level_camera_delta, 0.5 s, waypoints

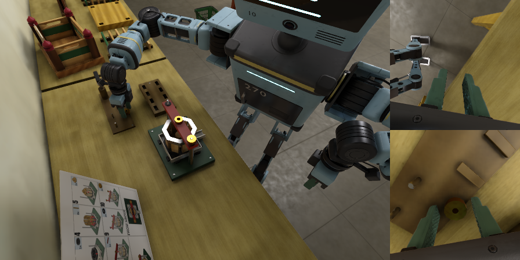R -292 721 664, 0 100 0, 17 0 99, 48. L 363 584 269, 0 100 0, -68 0 -73, 24. Base. Camera 1566, 2 79 61, 100 -3 0

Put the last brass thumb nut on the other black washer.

R500500500500500500452 B500500500
